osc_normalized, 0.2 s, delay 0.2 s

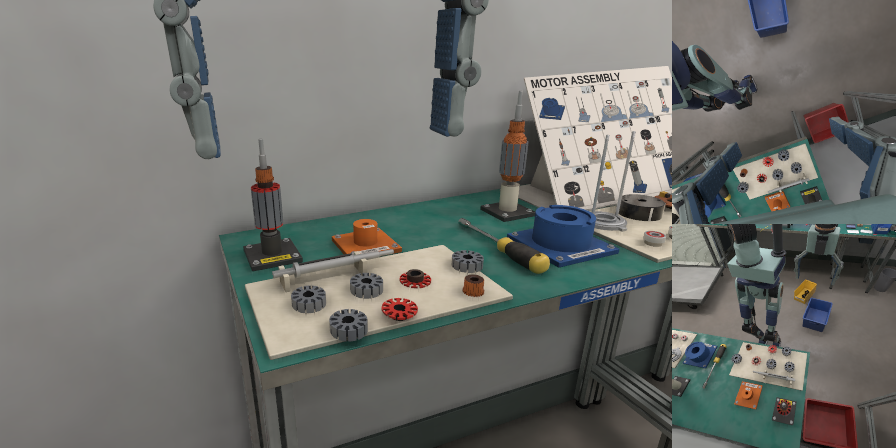R 187 390 298, 0 0 -100, 0 100 0, 138. Base. Camera -92 454 362, 90 -21 -38, -24 -97 -4

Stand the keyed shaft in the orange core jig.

[0.000, 0.000, 0.000, 0.000, 0.000, 0.000, -1.00, 0.016, 0.198, 0.000]
